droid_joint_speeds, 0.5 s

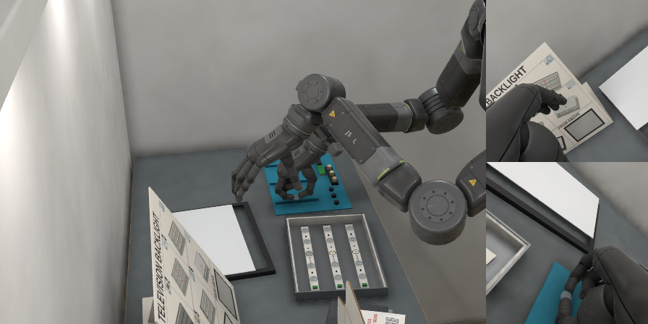R joints 8 30 -16 103 19 -67 21, 455 -272 825, -3 0 -100, 100 1 -3, 2, tips 17 33 107, 18 58 108, 7 44 65, -10 41 58, -21 40 53. L joints 58 15 -47 94 26 -97 47, 553 63 1053, 0 0 -100, -100 0 0, 96, tips 15 12 123, 21 -106 124, 4 -106 125, -13 -107 122, -28 -104 102. Torso joints 383. Base. Camera 685 1439 1827, -5 -89 -46, -99 9 -5

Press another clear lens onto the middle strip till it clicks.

[0.22, 0.11, -0.24, 0.17, 0.54, -0.10, -0.59, 1.00, 0.000, 0.000, 0.000, 0.000, 0.000, 0.000, 0.000, 0.002, -0.003, 0.000, 0.002, -0.002, -0.001, 0.002, -0.001, 0.00, 0.00, 0.00, 0.00, 0.00, 0.00, 0.00, 0.00, 0.000, 0.000, 0.000, 0.000, 0.000, 0.000, 0.000, 0.000, 0.000, 0.000, 0.000, 0.000, 0.000, 0.000, 0.000, 0.000, 0.000, 0.000, 0.000]
